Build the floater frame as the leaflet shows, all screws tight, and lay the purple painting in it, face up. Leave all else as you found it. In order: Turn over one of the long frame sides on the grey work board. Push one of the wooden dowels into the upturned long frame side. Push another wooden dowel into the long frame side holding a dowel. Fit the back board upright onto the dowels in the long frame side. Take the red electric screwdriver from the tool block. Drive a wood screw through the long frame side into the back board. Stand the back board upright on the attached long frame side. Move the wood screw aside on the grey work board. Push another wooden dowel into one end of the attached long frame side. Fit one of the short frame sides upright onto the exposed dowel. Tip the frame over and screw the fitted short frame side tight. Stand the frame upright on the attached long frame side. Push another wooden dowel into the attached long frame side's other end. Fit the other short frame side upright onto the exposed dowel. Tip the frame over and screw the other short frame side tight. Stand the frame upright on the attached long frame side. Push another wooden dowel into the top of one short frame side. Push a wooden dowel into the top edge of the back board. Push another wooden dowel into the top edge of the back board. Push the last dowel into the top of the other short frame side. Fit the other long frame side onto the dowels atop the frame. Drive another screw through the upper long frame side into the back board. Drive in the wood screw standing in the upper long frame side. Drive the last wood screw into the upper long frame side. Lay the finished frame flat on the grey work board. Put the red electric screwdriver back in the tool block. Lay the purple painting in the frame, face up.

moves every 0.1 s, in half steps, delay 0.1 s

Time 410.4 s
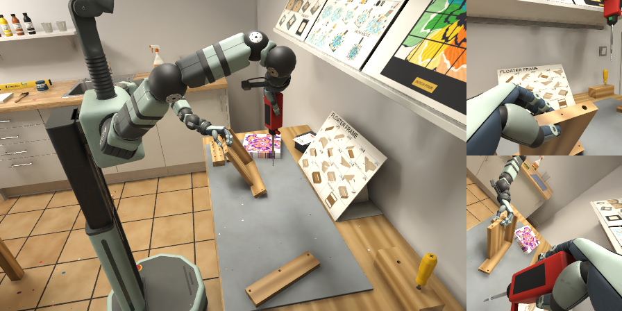C531 R520582450500600508501492600031t493517601i519556604m505565605r487561601e455548421 L481649519535556425409539487012t512475605i519451605m504449605r489448602e408608608

L431540490504500461500
L434544488504500461500
L438548490504500461500e469584471
L442552490504500461500
L443558492506500460500
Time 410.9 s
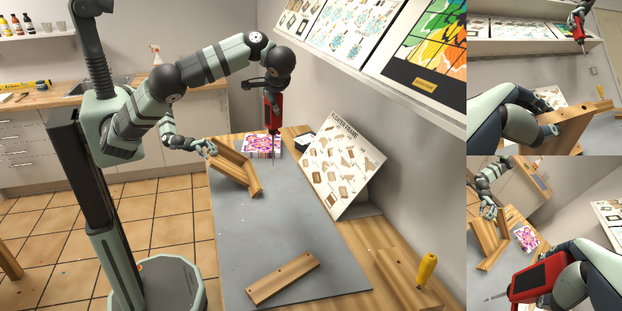C531 R520582450500600509501491600031t493517601i519556604m505565605r487561601e455548421 L464660516552545427428569490012t512475605i519451605m504450605r489448601e400631604

L448560492506500460500
L453562493505500463500e468570454
L459564492505500463500e454572448
L462568493504500461500e445574436
L467570493504502461500e447574422
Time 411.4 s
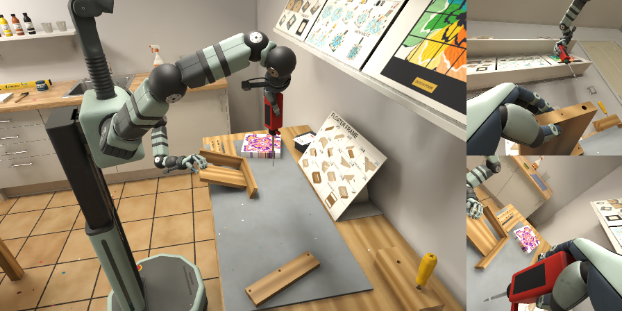C531 R520582450500600509501491600031t493517601i519556604m505565605r487561601e455548421 L452676514565528429456590495012t512475605i519451605m504450605r489449601e392650593

Rt521548477r502492498 L472570495504502461500e448572403
L480564497504500466500e451564388
L485552497504500473500e460550383
L487536498503500485500e476530409
L491518500t508464481i498521489m500511495r501505499e490514453
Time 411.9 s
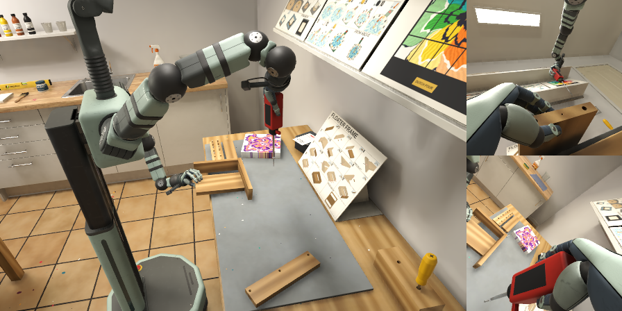C531 R520582450500600509501491600031t492517600i519556604m505565605r486561601e455548421 L447692513570508429487599498012t512475605i519451605m504450605r489449601e378667567

L496504502501500497500e499504489
Le501500502
Li500520490
L499498503
hold
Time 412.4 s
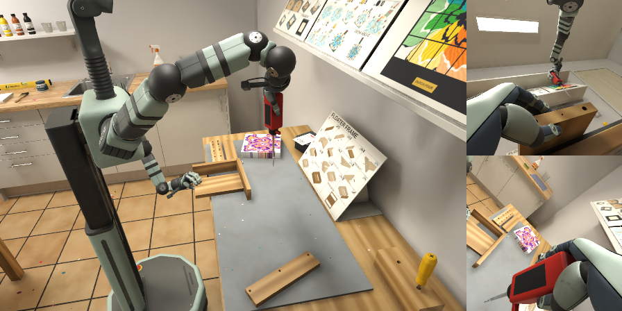C531 R520582450500600509501491600031t491517600i519556604m505565605r486561601e455548421 L446695513570507429490600499012t512475605i516451605m503450605r490449602e377669562

Lt506473489i500514494m501508497r501504499
L497498504t502492498i500504499m500502499r500501500
Lt500501500i500499500m500499500r500499500
hold
Li500499500m500498500r500498500
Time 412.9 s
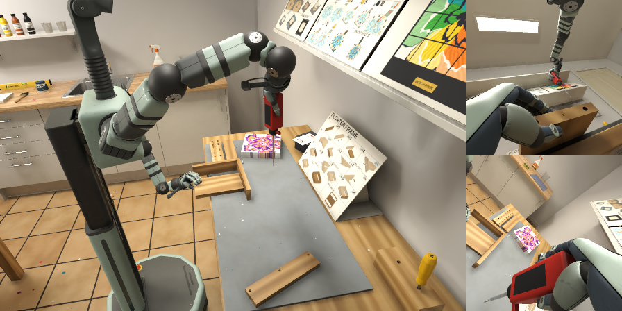C531 R520582450500600509501491600031t491517600i519556604m505565605r486561601e455548421 L446695513570507429490599499015t512478605i516451605m503450605r490449602e377669562

Lt500499499i500498500r500498500
Lt500501499i500496500m500496500r500496500
Lt500504499i500493500m500493500r500493500
Lt501506499i501490500m500490500r500490500
Rt524548478 Li501491500
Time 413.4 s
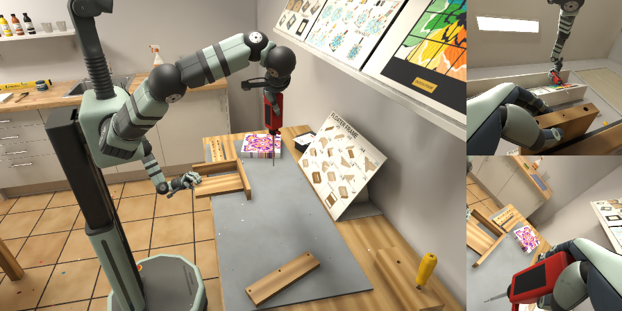C531 R520582450500600509501491600031t491517600i519556604m505565605r486561601e455548421 L446695513571507429490599499022t512481604i516447605m503445605r490444602e377669562

Lt500502500r500496500
hold
Lm501499500
hold
L498500501
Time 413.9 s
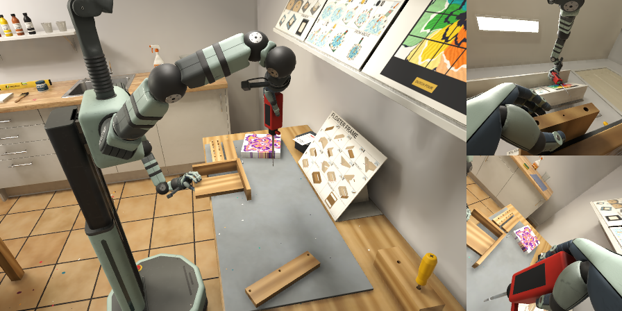C531 R520582450500600509501491600031t493517601i519556604m505565605r486561601e455548421 L446695513570507429490599499034t512485604i517438605m503437605r490437602e377669562

hold
hold
L495498503
L480496518e480496527
L465490532499500503500t500501500i501498500m500498500r500498500e463488554
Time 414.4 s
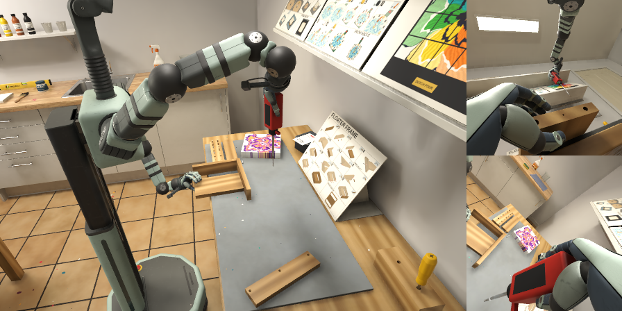C531 R520582450500600509501491600031t493517601i519556604m505565605r486561601e455548421 L446695513570507429490599499035t512485604i517438605m504437605r490437602e376669562

L463470536499500510500e469470594
L471448527495500521500e487450619
L484434517494500531500e501436624
L495428507495500537500e505432606
L508430502495500537500
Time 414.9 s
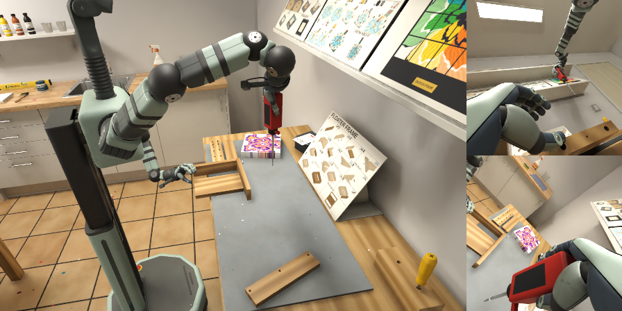C531 R520582450500600509501491600031t493517601i519556604m505565605r486561601e455548421 L439686520569515429476597497037t512485604i518436605m504435605r490435602e371659586

L517438502495500537500
L532452505493502538500
L543466509493502538500
L557480513495500537500
L567488514495500537500
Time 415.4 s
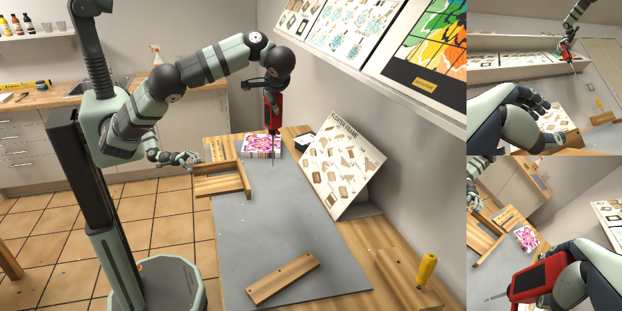C531 R520582450500600509501491600031t493517601i519556604m505565605r486561601e455548421 L446673521560535428444583493037t512485604i518436605m504435605r490435602e374645602

L571494514495500537500
L573496513495500537500e536476512
L574496515495500537500e537474510
L574496515495500537500e546470509
L574496515495500537500e552468508
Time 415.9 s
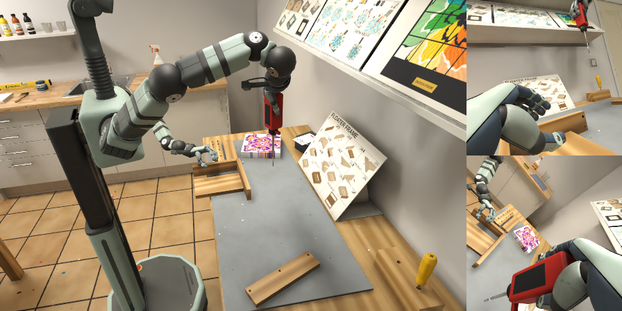C531 R520582450500600509501491600031t493517601i519556604m505565605r486561601e455548421 L465672524546550426420559490037t512485604i518436605m504435605r490435602e383638606

L574498515496500539500e555468505
L574498515496500539500e558466498
L574496515496500539500e562466494
L574498515496500539500
L569502515495500537500
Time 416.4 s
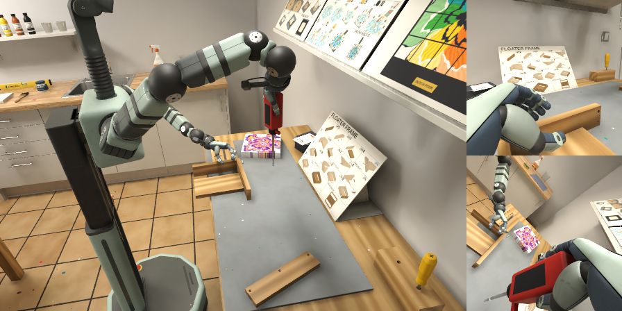C531 R520582450500600509501491600031t493517601i519556604m505565605r486561601e455548421 L484672528527559424405528488037t512485604i518436605m504435605r490435602e398629606

L557514513495500537500
L539530509495500537500
L518538504496500531500
L504538503497500524500
L496522502
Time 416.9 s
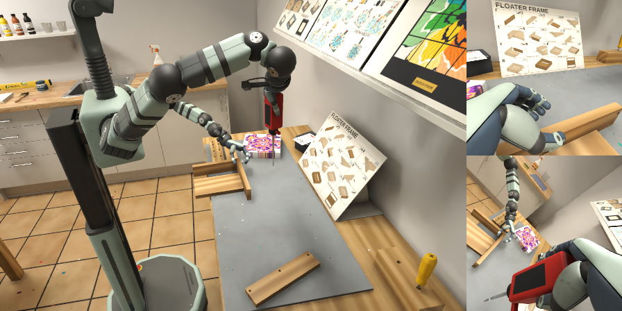C531 R520582450500600509501491600031t493517601i519556604m505565605r486561601e455548421 L497678530507561421401495487037t512485604i518436605m504435605r490435602e412624601

L496508502500500504500
hold
hold
L497512495502494499500
L499526485502490499500t500498500i500501500m500502500r500501500
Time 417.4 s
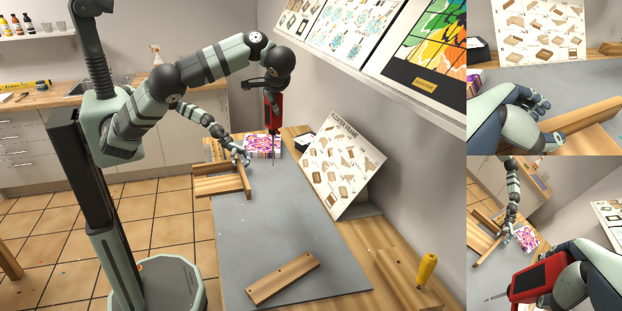C531 R520582450500600509501491600031t493517601i519556604m505565605r486561601e455548421 L497681530504561421401489487037t512485604i518436605m504435605r490435602e413624599

L498534471500492500500t500495500i500504500m500505500r500505500
L501528468
L499518478t500496500i500504500m500505500r500505500
Lt500497500i500504500m500505500r500505500
Lt500497500i500504500m500505500r500505500
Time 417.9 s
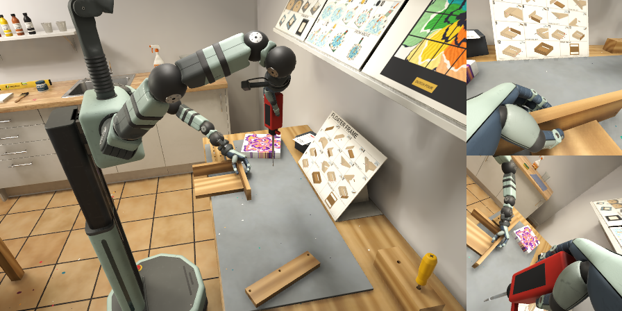C531 R520582450500600509501491600031t493517601i519556604m505565605r486561601e455548421 L498688524507561421402489483028t512481604i518440605m504440605r490440602e415629595

Lt500497500i500504500m500505500r500505500
Lt500497500i500504500m500505500r500505500
Rt521548477 Lt500497500i500504500m500505500r500505500
Lt500496500i500504500m499500500r500499500
Li500504500r500499500
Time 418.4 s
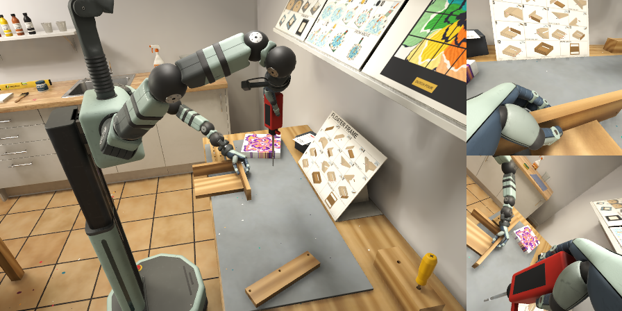C531 R520582450500600509501491600031t493517600i519556604m505565605r486561601e455548421 L498688524508561421402490482018t513477604i518446605m504447606r490446602e415629595

Lt500501500i500504500
L496498500t501495499i499502499m500503499r500501499
Lt502481494i499510497m501507498r500503499
Lt504469487i499516493m501511496r500505498
L500498500t504467483i499519491m501511495e501508493
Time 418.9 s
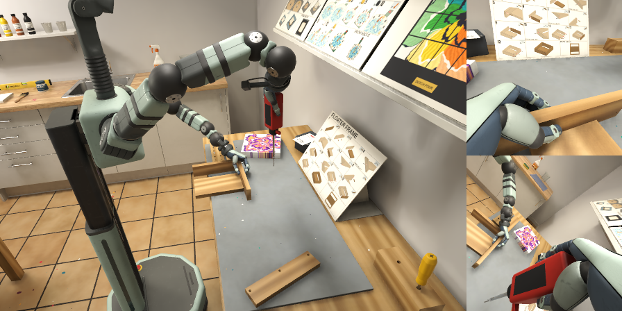C531 R520582450500600509501491600031t491517600i519556604m505565605r486561601e455548421 L498688524508561421402489482015t513474604i518448605m503447605r490445602e415629595

L519498501500502500500t504467483i499520491m500512495r500505499
L542498502i500519492
L570500503500504500500
L582496504501506497500t506466482m501510496
L568482504501504490500
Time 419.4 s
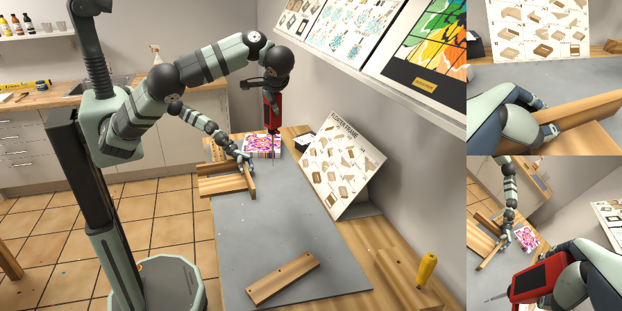C531 R520582450500600509501491600031t491517600i519556604m505565605r486561601e455548421 L505688524506561421402489485012t512474604i515450604m502449605r489447602e420629589

L545462503503502480500
L522438502504500470500
Rt524548478 L505420504505500463500
L490422503504500461500e476500531
L489426501504500461500
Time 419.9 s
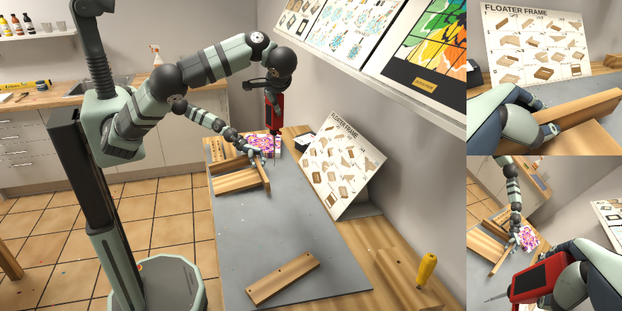C531 R521582450500600509501491600031t492517600i519556604m505565605r486561601e455547420 L517678524515562423401509487012t512474604i514450605m503449605r489448602e424626587

L487432498504500461500
L485434497504500461500
L477440499504500461500
L472442499504500461500
L467446497504500461500
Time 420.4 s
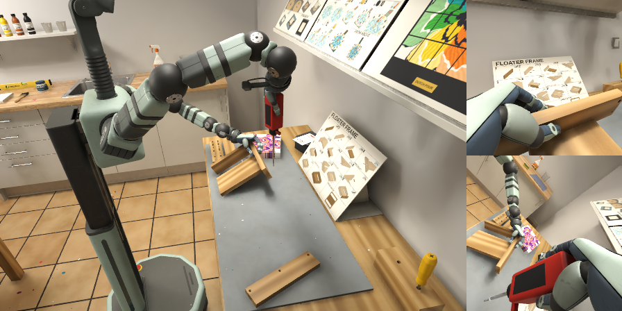C531 R521582450500600509501491600031t493517601i519556604m505565605r486561601e455547420 L515661524536556426410543489012t512474604i514450605m503449605r489448602e417627594

L461450496504500461500
L451456493504500461500
L440460494504500461500e467524511
L430464492504500461500
L425470492504500461500
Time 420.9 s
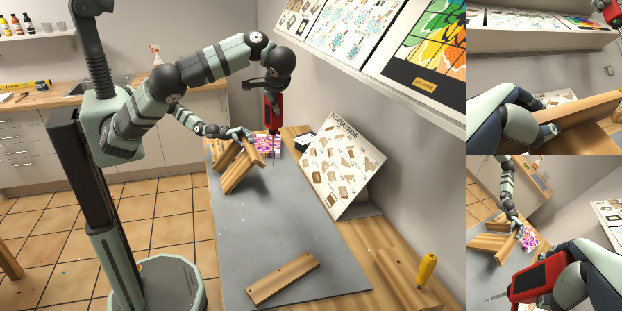C531 R520582450500600509501491600031t493517601i519556604m505565605r486561601e455547420 L505649523554544428431571491012t512474604i514450605m503449605r489448602e410630598

L423476492504500461500t504466482i502520491
L424482489504502461500
L422490490505502463500
L423494492505500463500i497517493r500503499e469530496
L423502492505500463500
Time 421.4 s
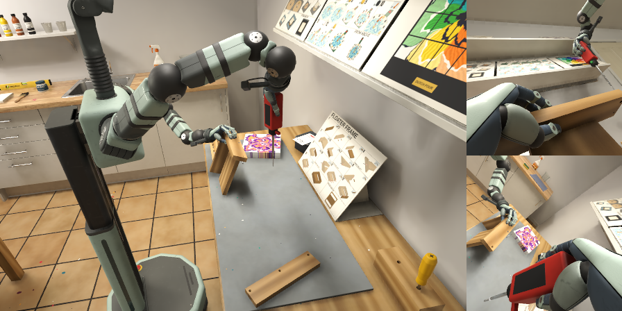C531 R520582450500600509501491600031t493517601i519556604m505565605r486561601e455548420 L486642520566525429460591495012t513474604i521450605m503449605r489448602e402635600

L425508492505500463500
L436510496504502470500t504468483i498519491m501511495
L451512497502502478500
L472510499501500488500i501521490
L489508501501500497500i504522490
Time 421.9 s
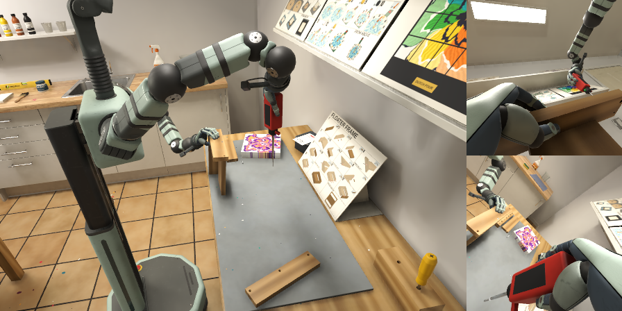C531 R520582450500600509501491600031t493517601i519556604m505565605r486561601e455548421 L469642518571507430488599498012t512472604i513448605m503447606r489447602e395641599

hold
hold
L498506501
hold
R491496509
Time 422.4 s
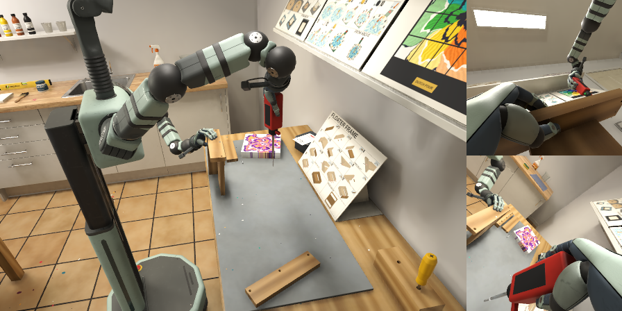C531 R520582450500600509501491600031t493517601i519556604m505565605r486561601e455548421 L468642518571505430491600498012t512472604i515448605m503447606r489447602e395642599

R478496530500496500500 L496506502501502502500
R462498557500494500500 L494506501
R450498579500490500500 L494506501500500500500
R442496590500488500500 L492506502499500498500
R440496596500488500500 L491506500501500497500
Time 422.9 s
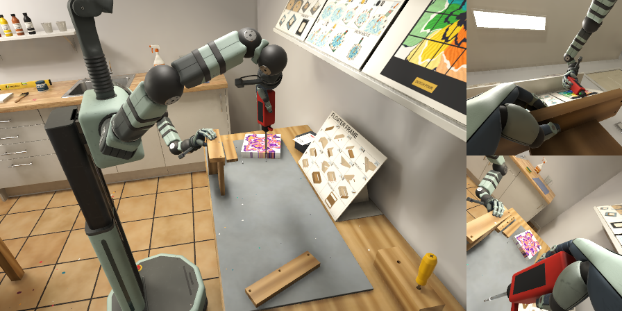C531 R514583460499600509496491600031t493517601i519556604m505565605r486561601e453548418 L467642518571505430492600499012t512472604i515448605m503447606r489447602e395642599

R442498595502488499500 L493506499
R441500593502488499500 L496504500
R441498593500488500500 L496504502501502502500
R441498593500488500500e524512523
R440498596500488500500
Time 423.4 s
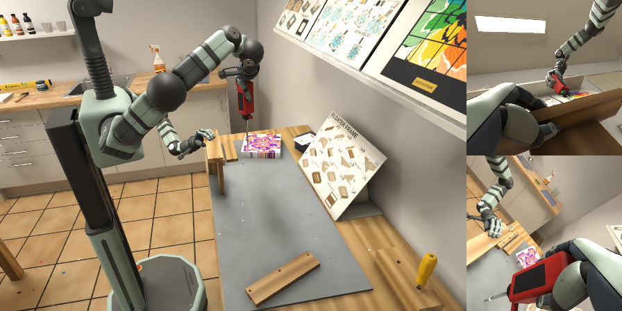C531 R500583484499600508486492599031t493517601i519556604m505565605r486561601e455551415 L466643518571503430494600499012t512472604i515448605m503447606r489447602e395642599

R442500595502488499500 L498504501
R441498593502488499500 Lt503469484
R441498593500488500500
R439498594500488500500
R442500595502488499500
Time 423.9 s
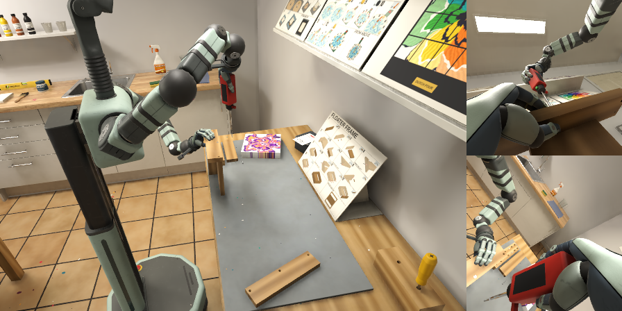C531 R485583509498600508475492596031t493517601i519556604m505565605r486561601e461552425 L466643518571503430494600499012t512473604i515448605m503448605r489447602e395642599

R441500593502488499500
R441498593501488502500e511500576
R445498588501488502500
R455500572500490500500
R466498550501494497500 L500504500501500502500
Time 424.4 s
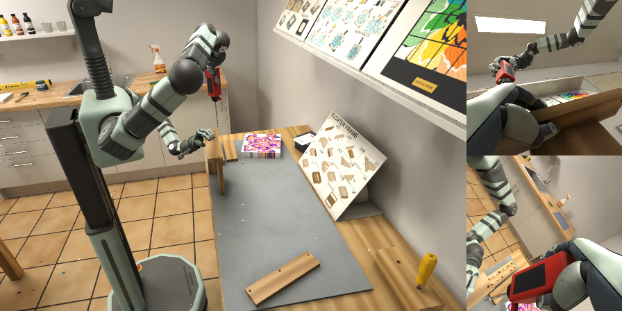C531 R471584533496600508465491593031t493517601i519556604m505565605r486561601e463551443 L466643518571503430494600499012t512473604i515448605m503447605r489447602e395642599

R483496523502498499500 L499504498
R493496504
hold
hold
Lt502469484i501521490m500512494
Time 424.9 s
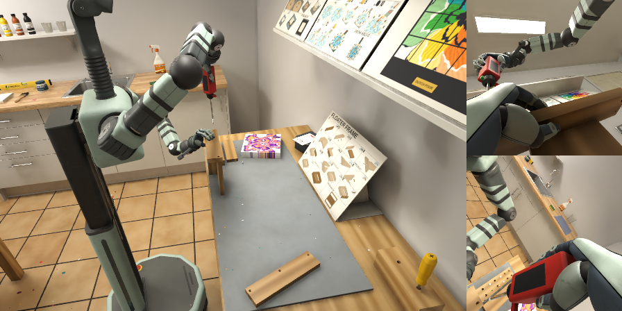C531 R467584540496600508462491592031t493517601i519556604m505565605r486561601e463550449 L466643518571503430495600499012t512473604i515448605m503448605r489447602e395642599

hold
R500498496
R501498493 Li498518493m501511495
hold
hold
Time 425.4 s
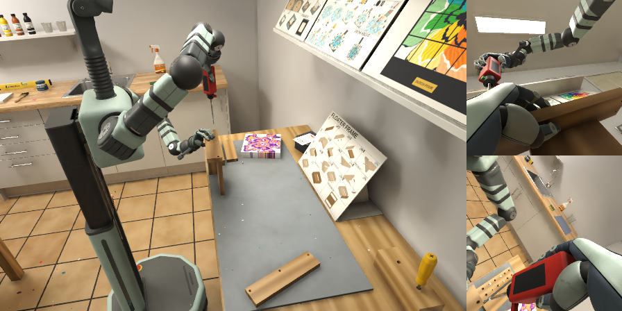C531 R467584540496600508462491592031t493517601i519556604m505565605r486561601e463550448 L466643518571503430495600499012t512473604i519449605m502448605r489447602e395642599

Li500520491m502511495
hold
R497500499
R496506500 Li494513495
R495514498
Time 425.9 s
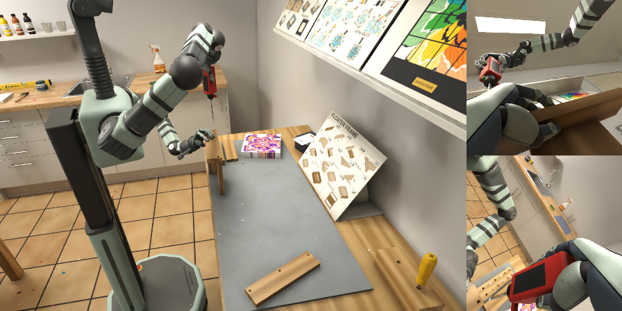C531 R467584540496600508462491592031t493517601i519556604m505565605r486561601e463550448 L466643518571503430494600499012t513473604i526449605m502448605r489447602e395642599

R497516499
R497514499499500498500 Li495517493m501512495r501505499
Li496518492
Rt521548477
hold
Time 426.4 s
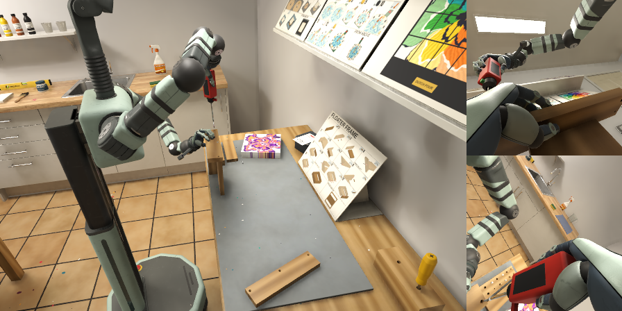C531 R467588540497600508462492592031t493517601i519556604m505565605r486561601e464552448 L466643518571503430495600499012t511472604i521448606m501447605r489446602e395642599

hold
R499498498
R499502498 Lt504469484i495518492r501506498
R497506499
R496510497
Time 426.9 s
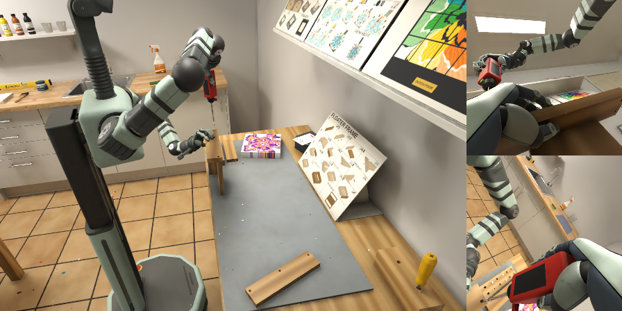C531 R467588540497600508462492592031t491517600i519556604m505565605r486561601e464552448 L466643518571503430495600499012t511472604i522448605m501447605r489447602e395642599

R497510499 Lt505470485i496520492
R499508498
R497508499
R497508499 Li501522490
R497508499
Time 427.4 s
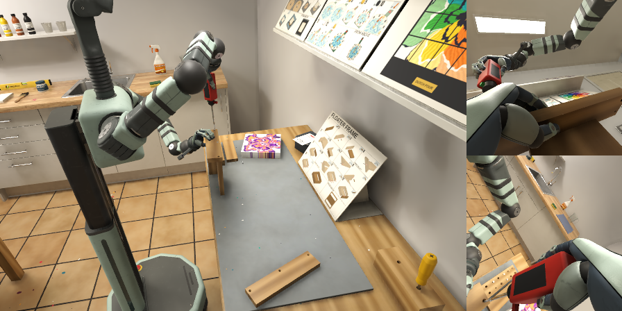C531 R467591540497600508462492592031t491517600i519556604m505565605r486561601e465553447 L466643518571503430495600499012t511472604i515448605m501447605r490447602e395642599

R499508498
R498508496
R498508496t524548478
R497508499
R497510499
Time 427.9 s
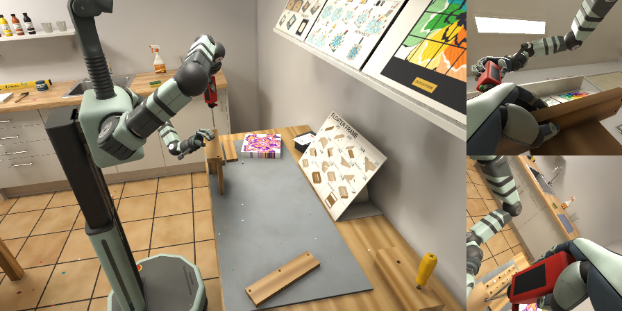C531 R467594540497600508462492592031t492517600i519556604m505565605r486561601e466554447 L466643518571503430495600499012t512472604i516448605m501447605r490447602e395642599

R497510499
R499508498
R499496498 L499498498500500500500
hold
L499498498
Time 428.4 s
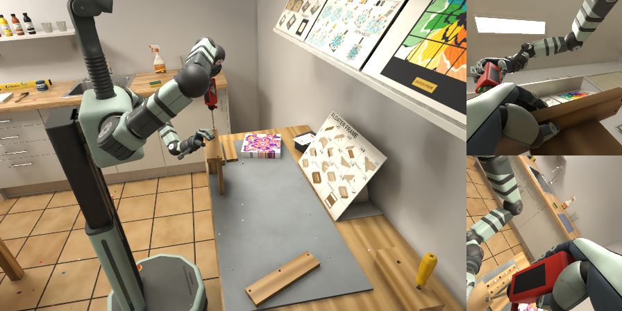C531 R467596540497600508462492592031t493517601i519556604m505565605r486561601e467555447 L466643518572503430495600500012t512473604i516448605m502448605r490447602e395642599

R496498497
hold
hold
Lt504468484i500520491
R499500498
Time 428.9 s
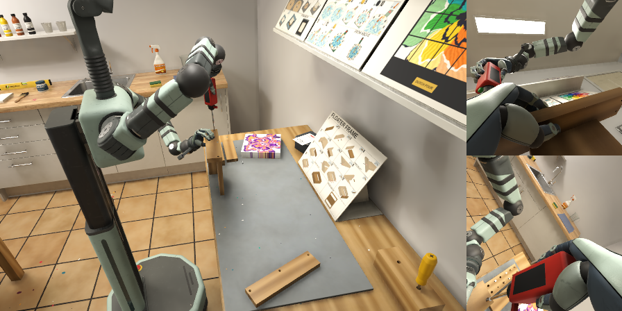C531 R467596540497600508462492592031t493517600i519556604m505565605r486561601e467555446 L466642518571503430495600500012t512473604i516449605m502448605r490448602e395642599

R499504498 Li498519492m502511495r500505498
R497510499 Li493515494
R498516496
R498522496 Li501520491r500504499
R501526497
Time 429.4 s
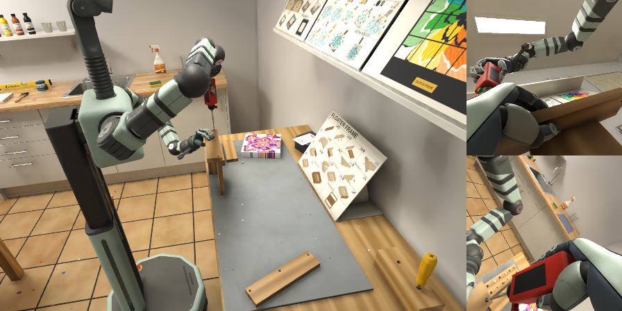C531 R466596540497600508462491592031t492517600i519556604m505565605r486561601e467555446 L466642518571503430495600499012t512473604i517449605m502448605r489448602e395642599

R501530497
R501532497t526549475m499480493r504493499
R503534496
R503534496
R503534496
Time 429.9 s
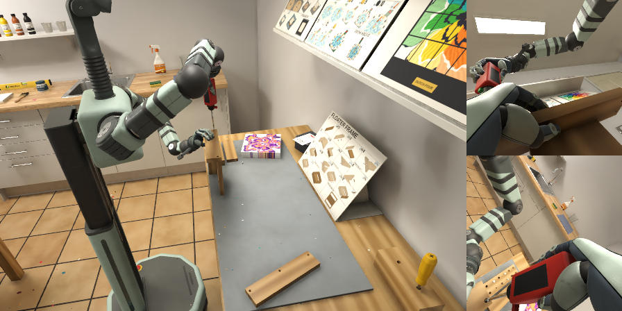C531 R466597540498600509461491592030t491517600i519555604m505564605r487561602e467556446 L465642518571503430495600499012t512473604i516449605m503448605r489448602e395642599

R503536496
hold
R502536495
hold
hold
